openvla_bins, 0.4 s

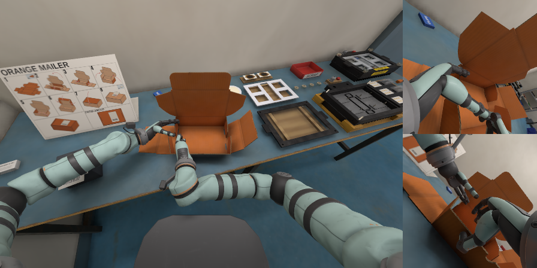R -72 53 553, -2 0 100, -16 -99 0, 32, tips 13 8 91, 13 69 92, 5 37 63. L -106 -25 567, 100 4 1, -1 57 -82, 81, tips 13 12 103, 18 -90 104, 8 -93 105. Base. Head 0 46. Camera 554, 0 -57 -82

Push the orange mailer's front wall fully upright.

128 116 133 120 128 128 95 128 128 128 128 128 128 128 128 128 128 128 128 128 128 128 255 128 128 128 128 128 128 129 130 129 128 128 128 128 128
